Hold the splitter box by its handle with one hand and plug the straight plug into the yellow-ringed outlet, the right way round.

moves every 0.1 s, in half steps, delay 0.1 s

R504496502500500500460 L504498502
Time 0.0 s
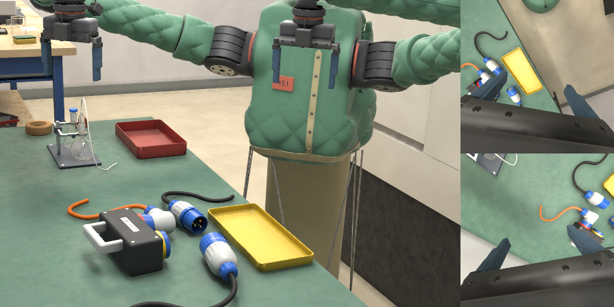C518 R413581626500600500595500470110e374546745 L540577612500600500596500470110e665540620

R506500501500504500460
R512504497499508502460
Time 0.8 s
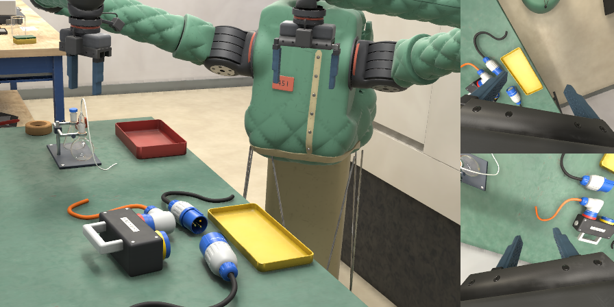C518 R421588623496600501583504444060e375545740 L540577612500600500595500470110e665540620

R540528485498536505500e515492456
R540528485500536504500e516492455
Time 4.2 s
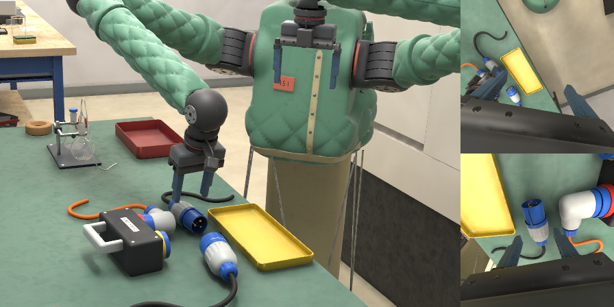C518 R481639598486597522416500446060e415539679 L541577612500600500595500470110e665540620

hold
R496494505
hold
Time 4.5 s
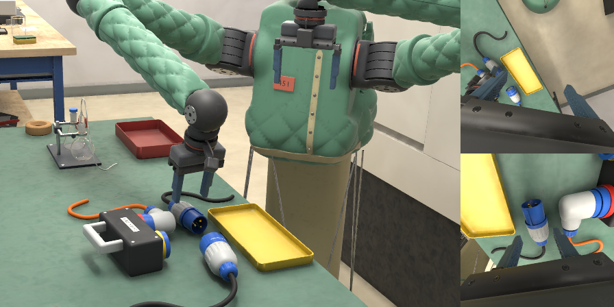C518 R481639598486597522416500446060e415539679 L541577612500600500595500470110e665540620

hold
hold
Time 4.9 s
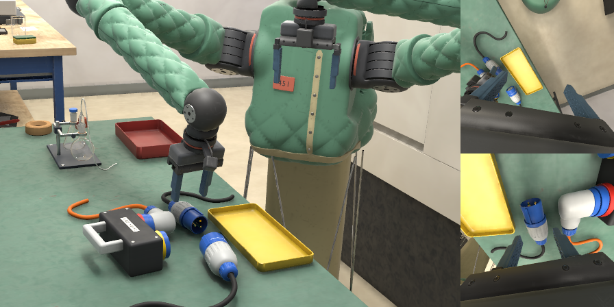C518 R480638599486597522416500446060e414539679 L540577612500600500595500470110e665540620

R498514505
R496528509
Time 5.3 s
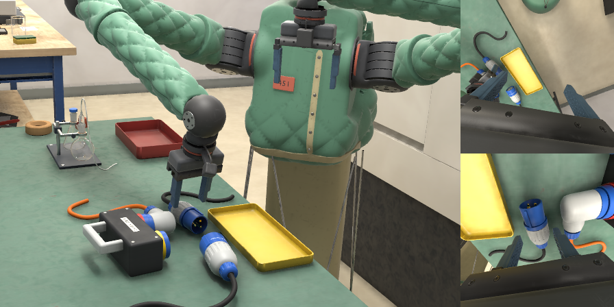C518 R480643600486597522416500446060e414540679 L540577612500600500595500470110e665540620

R493538510
R495534511
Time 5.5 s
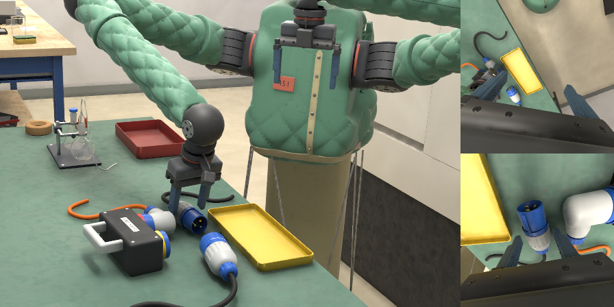C518 R479648600486597522416500446060e414542678 L540577612500600500595500470110e665540620

R496526509
R498516505
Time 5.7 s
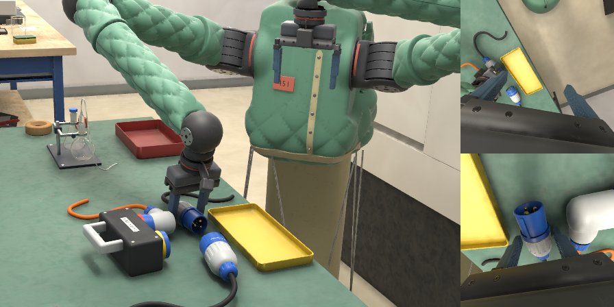C518 R479652601486597522416500446060e413544678 L540577612500600500595500470110e665540620

R498508504
hold
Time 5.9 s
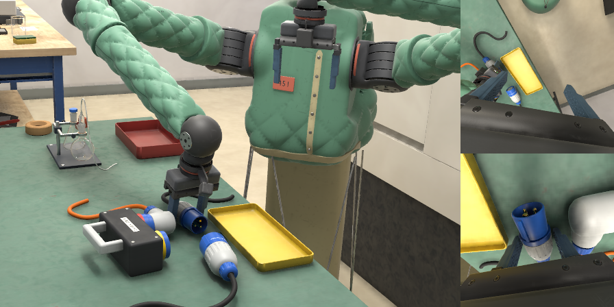C518 R479654602486597522416500446060e413545678 L540577612500600500595500470110e665540620

hold
R499496502500500500460
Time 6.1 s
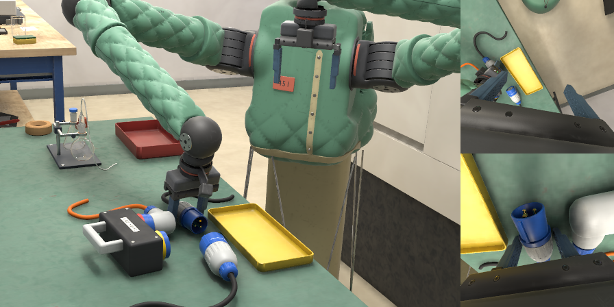C518 R479654602486597522416500446060e413545678 L540577612500600500595500470110e665540620

R499498502500500500460
R499498502500500500460
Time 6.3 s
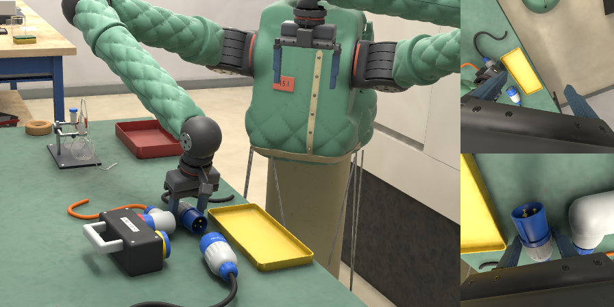C518 R479654602486596522416500446051e413545678 L540577612500600500595500470110e665540620

R501498503500500500490
R501498503500500500490
R501498503500500500490
hold
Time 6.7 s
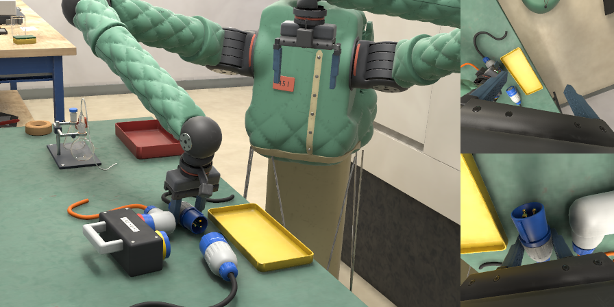C518 R479654602486596522416500446048e413545678 L540577612500600500595500470110e665540620

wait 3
R499486502 L497498503500500504460
R499472502 L495498502500498509500
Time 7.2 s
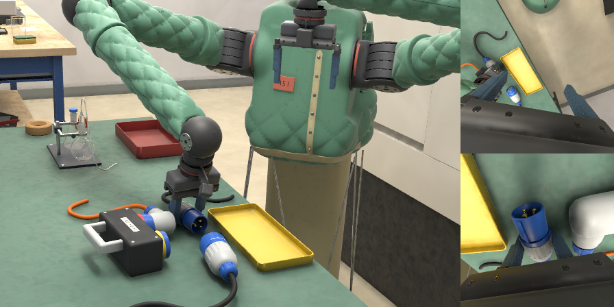C518 R479654602486596522416500446048e413545678 L540577612500600500595500470110e665540620

R501452503 L492500499502498514500
R501438503501502498500 L487500499503498521500
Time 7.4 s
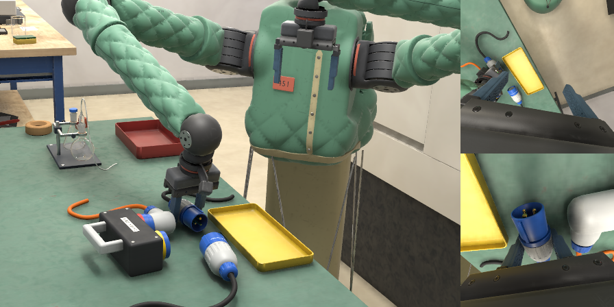C518 R479652601486597522416500446048e413544678 L540577612497600500596503471095e666541620

R505436502501504492500e496488509 L487500499504496524500
R511442500503506484500e491500509 L488500497504496526500
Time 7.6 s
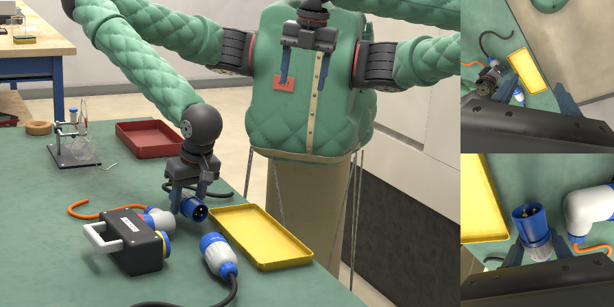C518 R479645602487597522416501446048e412542680 L539577611490599502595510472070e668544620

R517448497503508475500e482516510 L485502495505496527500
R520458496504510471500 L485502495505496527500
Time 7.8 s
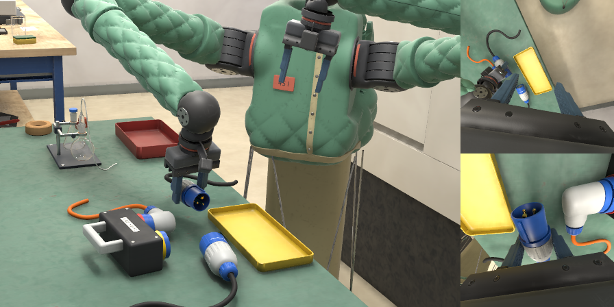C518 R480639601492597523415506448048e411540682 L537577611480598503594520473070e671547620

R521460497504512467500 L484500497504498526500
R523460497505514465500 L486500498504498526500
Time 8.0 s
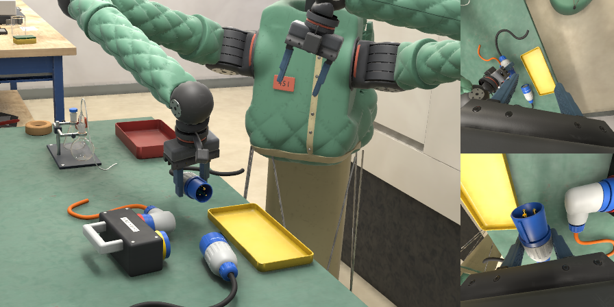C518 R482635601503597524414515451048e408542684 L536578610471596504592529475070e674551620

R523458497505514465500 L484498497504496526500e522534501
R524460496504512467500 L486500498505496527500
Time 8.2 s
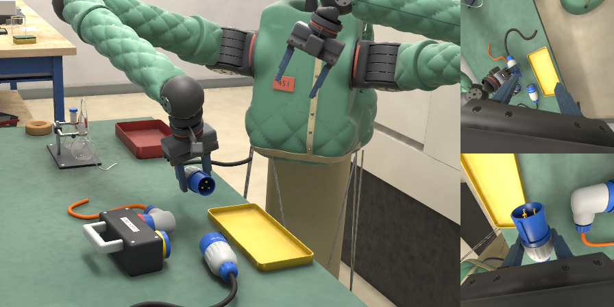C518 R485631600517595526414527456048e404545686 L534578609462592505589538476070e677555621

R522458495504512467500 L486498498505496527500
R522458495505512465500 L486500496504496526500
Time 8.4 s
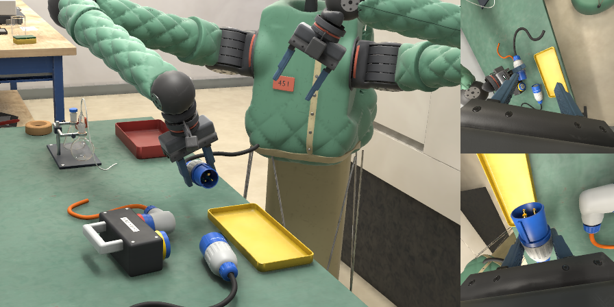C518 R488627599530592526417538461048e401548688 L533578609453588506585547478070e681558621

R522458495503512464500 L486498496504496526500
R522458495504512467500e486538502 L486498498505498527500
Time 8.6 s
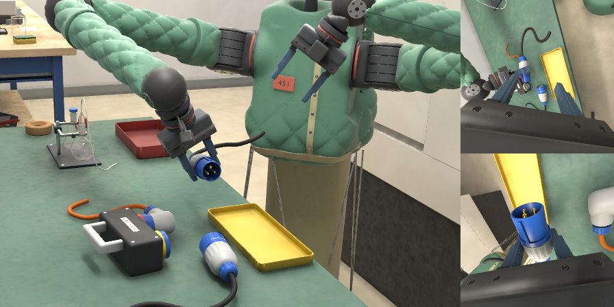C518 R490622599542587526420550465048e399552690 L531579608444583507581556480070e683562622

R522454495505514465500e489536500 L486498496505498527500
R523454493505514465500 L488498497504496526500
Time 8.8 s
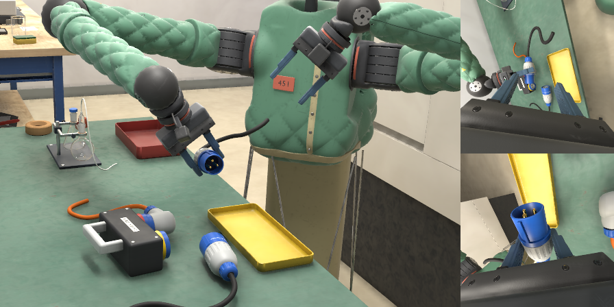C518 R493618598554580525426559469048e396555691 L530579607437577507575563482070e686565623

R520456494505512465500 L488498497504496526500
R520454494503512464500 L486496496505496527500
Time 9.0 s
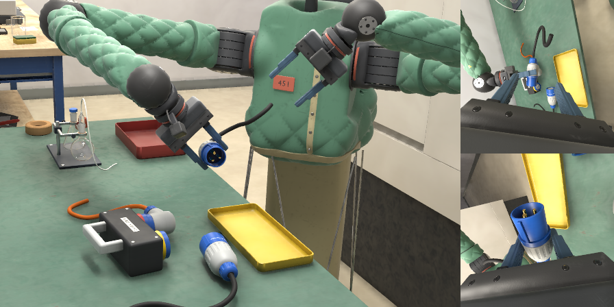C518 R495614597565572524432569474048e394559692 L529579607430571508569571484070e688569623

R520456494502514466500 L486498496505496527500e510536502
R520454494505514465500 L486498496504498526500
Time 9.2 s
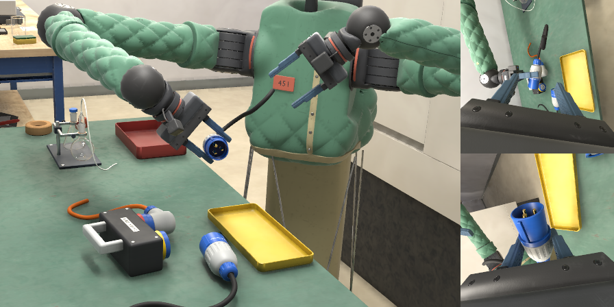C518 R497609596574563522441578478048e392563694 L527579606423563508562577486070e690573624

R520452494505512465500 L489496495504498526500
R519454493504512467500 L489496495505496527500
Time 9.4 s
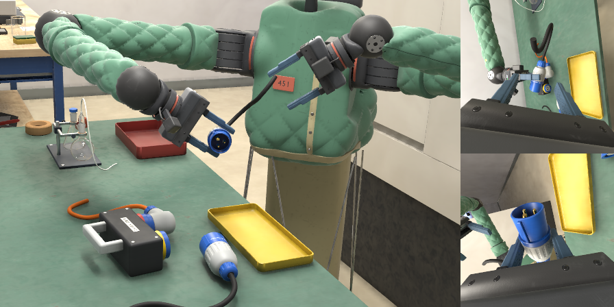C518 R500604595583553519450585482048e391567695 L526579605417555508554583488070e692576625

R519452493505512465500 L488496497505496527500
R518452495503512464500 L490496498504496526500
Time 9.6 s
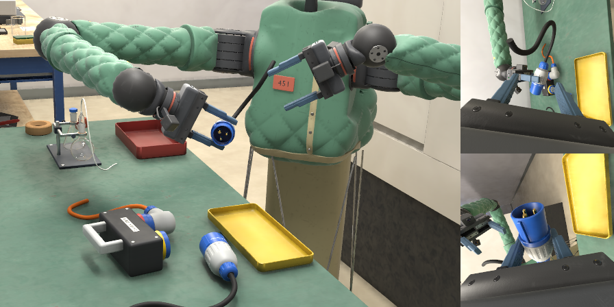C518 R502600594589542516460591486048e389571696 L525579604412547508546588490070e694580626

R516454494503514464500e497546497 L491496496504496526500
R517452492505514465500e500544496 L489496495504496526500
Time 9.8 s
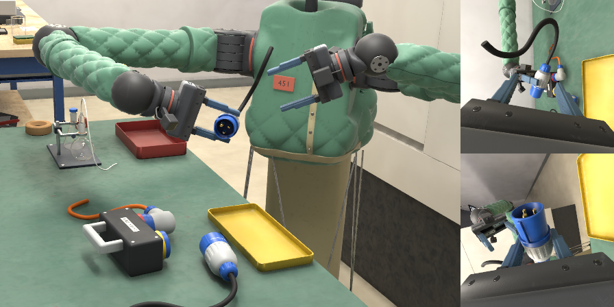C518 R504595593595530512472595489048e388576696 L524579604408538507538592492070e695585626

R517450492505512465500 L489496495505496528500e496548498
R516454494502512466500 L491496496505496527500e496554498
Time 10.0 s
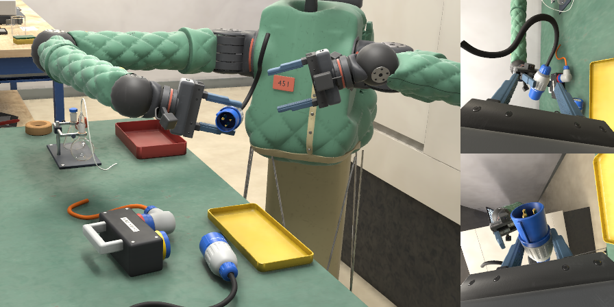C518 R506590592598517507483598492048e387580697 L523578603405529506529596494070e695589627

R514452493504512467500 L491494496504496526500e493558497
R511460494503512469500 L490498498503498523500e489562495
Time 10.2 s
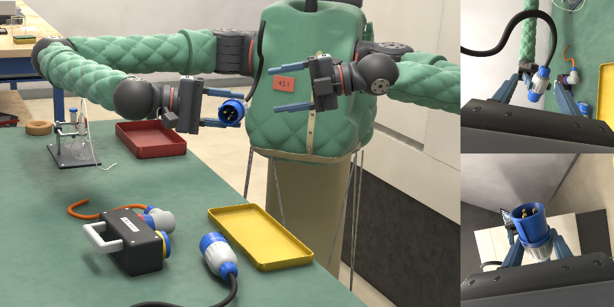C518 R508585591600505503495600493048e387584698 L522578602402519505519598496070e696593627

R509466495502508477500 L492496499503498517500
R505476498503506484500 L496496500501498512500
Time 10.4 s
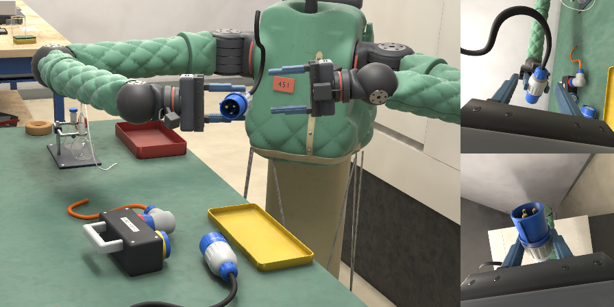C518 R509581590600494499506600495048e386590698 L521578601401511504511599497070e696598627

L497498503501500507500
L498496504
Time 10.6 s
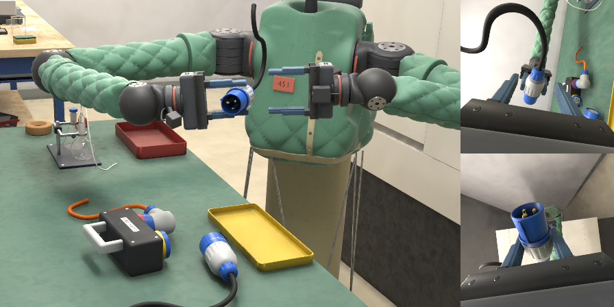C518 R510578589599488497512599496048e387592698 L521578601400506504506600498070e695601627

R499496502498500499500
hold
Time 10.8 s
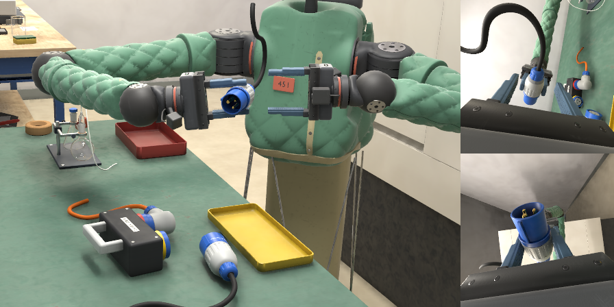C518 R510578589599487496513599496048e386593698 L520578601400505504505600499070e695602627

hold
hold
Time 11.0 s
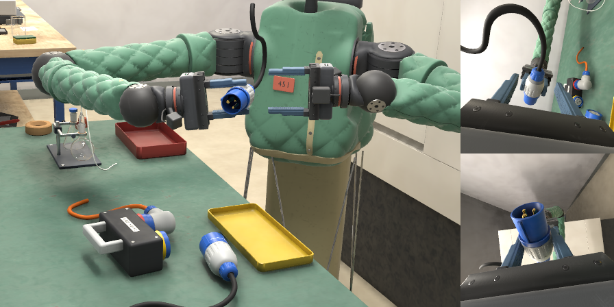C518 R510578589599486496513599496048e387593698 L520578601400505504505600499070e695602627

R500496504
L498496505
L497494507
hold
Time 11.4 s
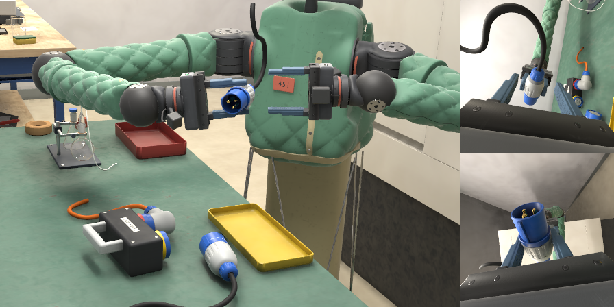C518 R510578589599486496513599496048e387593698 L520578601400505504505600499070e695602627

hold
L492498503
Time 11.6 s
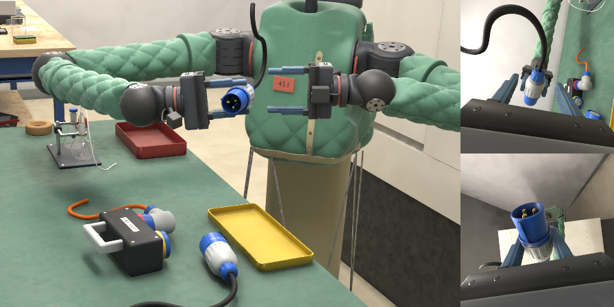C518 R510578589599486496513599496048e387593698 L520578601400505504505600499070e695602627

L482498505498500499500
L467500505499500497500
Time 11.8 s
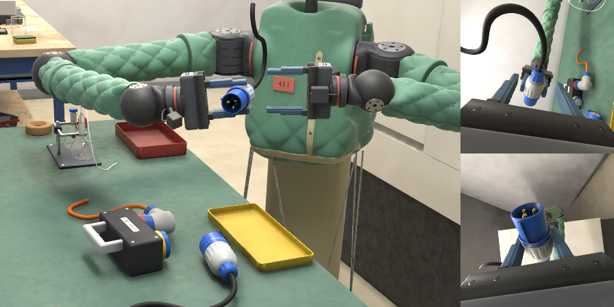C518 R510578589599486496513599496048e387593698 L519578601400505504505600499070e694602627

L458500505499500497500
L454502505
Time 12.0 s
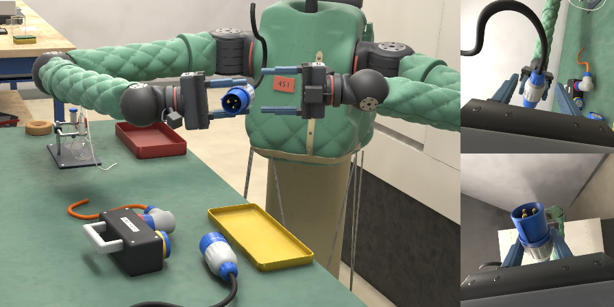C518 R510578589599486496513599496048e387593698 L515578601400506504506600498070e692600625

L456500504
L463500505499500497500
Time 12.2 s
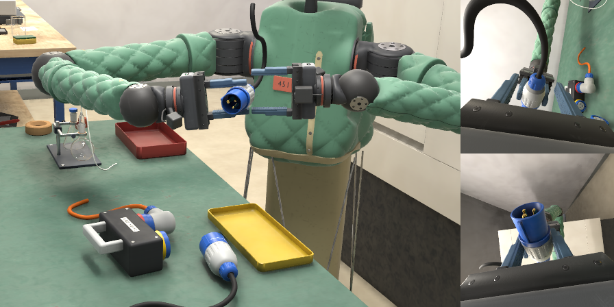C518 R510578589599486496513599496048e387593698 L511579601400506504506600498070e688598622

L472500505
L480498504
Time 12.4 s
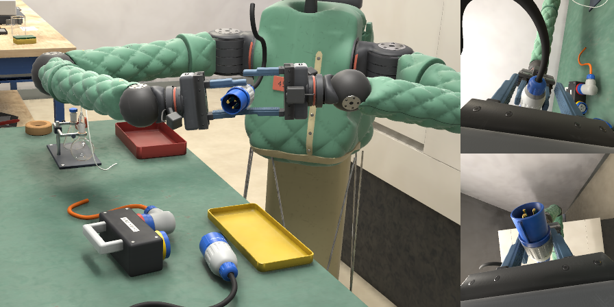C518 R510578589599486496513599496048e387593698 L507579601400507504507600498070e685596620

L489498504
hold
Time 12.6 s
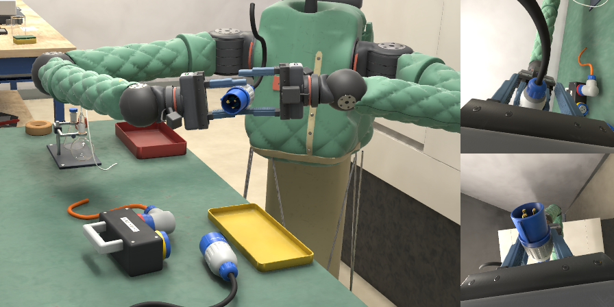C518 R510578589599486496513599496048e387593698 L505579601400507504507600498070e683595619

L498496504
hold
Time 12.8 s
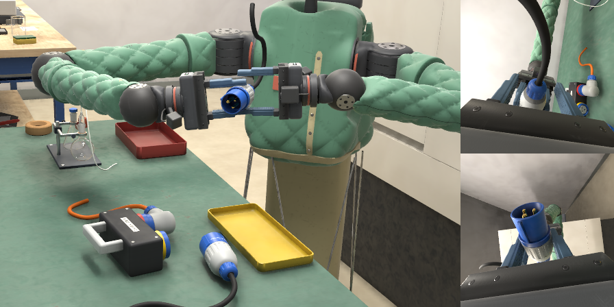C518 R510578589599486496513599496048e386593698 L505579602400507504507600498070e683595619

L499496502500500500460
L499498502500500500460
L500498504500498500460
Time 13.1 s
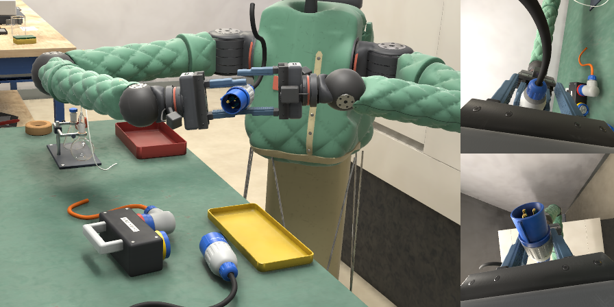C518 R510578589599486496513599496048e386593698 L505579601400507504507600498070e682595619

L500496504500498500460
L500496504500500500460
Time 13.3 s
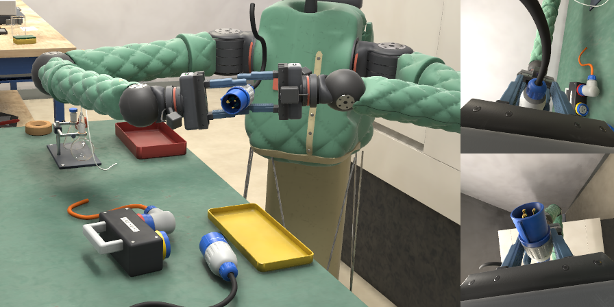C518 R510578589599486496513599496048e387593698 L505579601400507504507600498042e683594619

L498496504500500500490
L499498502500500500490
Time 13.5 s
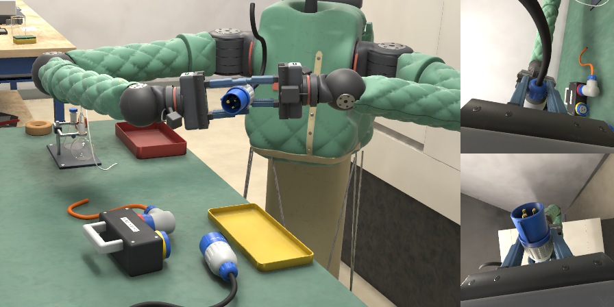C518 R510578589599486496513599496048e386593698 L505579602400507504507600498033e683594619

L499496502498500499490
hold
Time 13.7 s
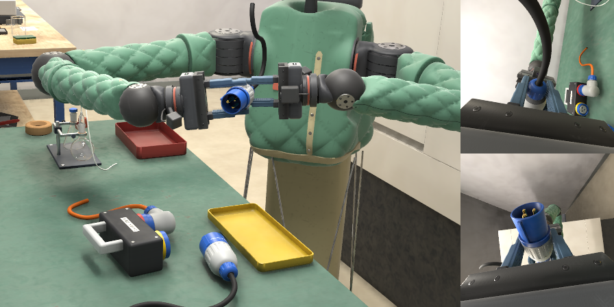C518 R510578589599486496513599496048e387593698 L505579601400507504507600498032e683594619

L500496504
hold
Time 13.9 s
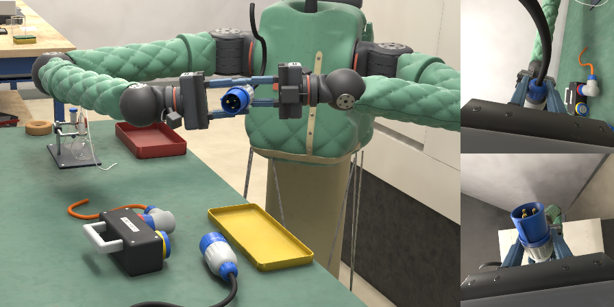C518 R510578589599486496514599495048e387593698 L505579601400507504507600498032e683594619

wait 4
R499498502500500500522
hold
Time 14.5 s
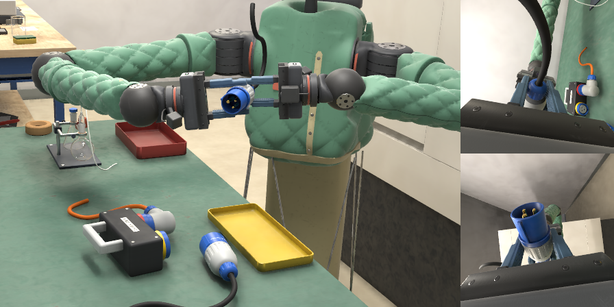C518 R510578589599486496513599496048e387593698 L505579601400507504507600498032e683594619

hold
R501496503
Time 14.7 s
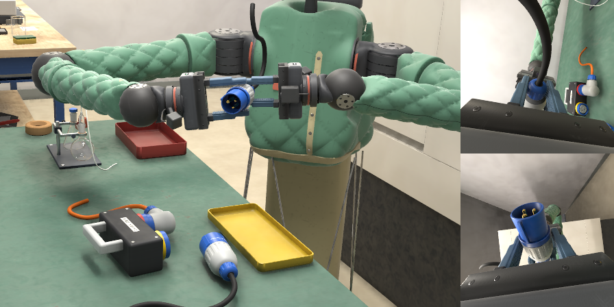C518 R510578589599486496513599496065e387593698 L505579601400507504507600498032e683594619

hold
hold
R494498504
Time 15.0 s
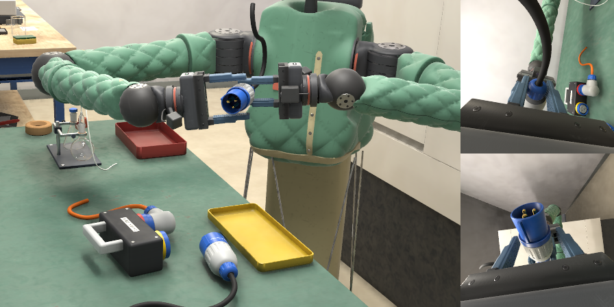C518 R510578589599486496513599496070e387593698 L505579601400507504507600497032e683594619

R480500504
R461502504 L498498504
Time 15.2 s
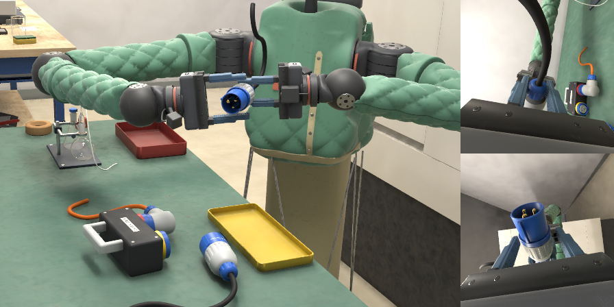C518 R509578589599486496513599496070e386593698 L505579601400507504507600498032e683594619

R443506505
R431510502498500504500 L497504501495502496500e487514494
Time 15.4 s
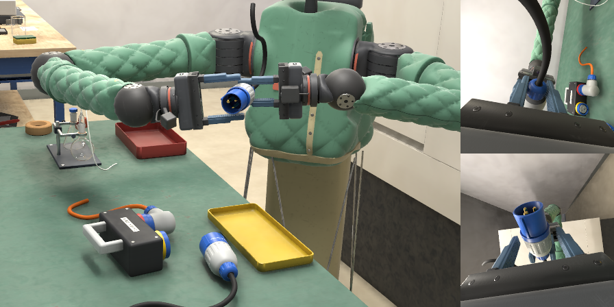C518 R506579590599486496513599496070e385594700 L505579601400507504507600497032e683594619

R435514497497498512500 L495512498490504489500
R445518490494498519500 L493518497484506482500
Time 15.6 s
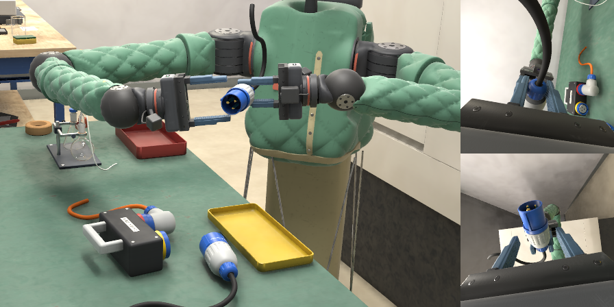C518 R498580589599487496512599495070e383594703 L505580601400509504509600496032e683594619

R457524483490498526500 L494528495482508476500
R462522476490496533500 L494530493479510473500
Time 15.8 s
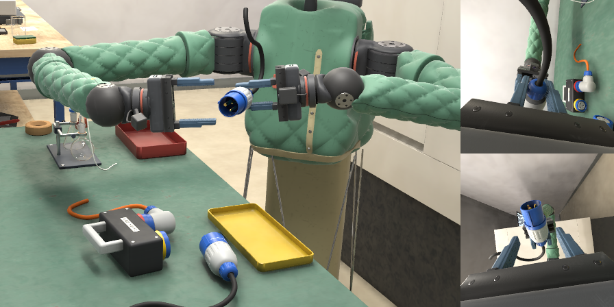C518 R492582588600494497506600493070e382591704 L504582601401515506515598491032e681592618

R467522476489496534500 L495530491477510472500
R467524476489496534500 L495530491477510472500
